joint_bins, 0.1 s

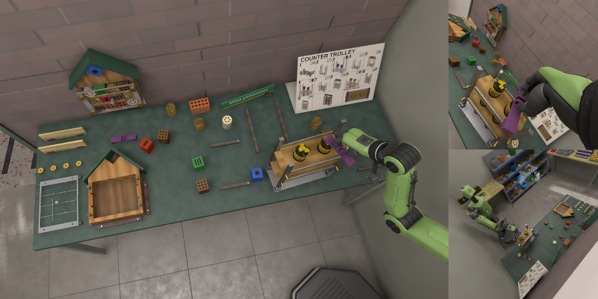R joints 46 6 107 -108 -1, 620 -206 446, 13 -9 -99, 99 -5 13, 14, tips 15 35 123, 23 64 125, 7 64 125, -10 36 60. Torso joints 815. Base. Camera 579 344 1381, 29 -25 -92, -65 -76 -1

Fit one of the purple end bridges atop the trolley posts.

131 130 122 129 131 0 128 128 128 128 128 128 128 128 128 128 128 128 128 128 128 128
